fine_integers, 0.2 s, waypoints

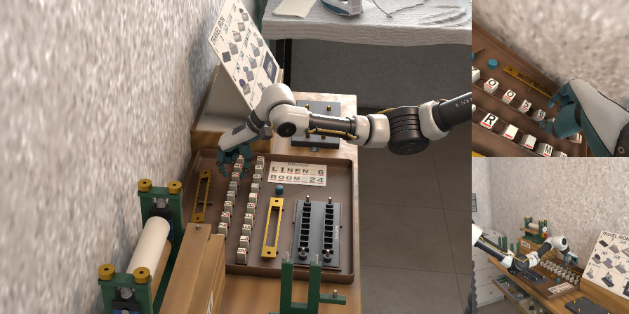R 537 -572 931, 0 0 -100, 86 -52 0, 15, tips 15 25 125, 16 68 126, 6 43 74, -10 40 66, -22 39 59. Base. Camera 1086 721 1874, -33 -77 -54, -92 40 -1
53672,-57176,93144,-27316,-15414,15,1537,1530,2529,12480,1563,6799,12555,608,4333,7403,-969,4005,6645,-2165,3931,5947,0,0,0

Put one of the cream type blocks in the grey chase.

53724,-57201,91729,-27362,-15437,9,1534,1519,2545,12478,1548,6831,12558,594,4311,7456,-970,4008,6659,-2149,3933,5940,0,-37,0
